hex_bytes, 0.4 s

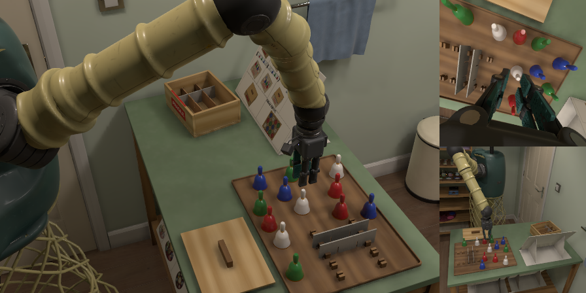R 192 964 1078, -1 100 0, -34 0 94, 24. Base. Camera 1125, -2 62 78, 100 4 0

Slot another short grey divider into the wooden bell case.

70B36F88E7F37E2850C91800800800
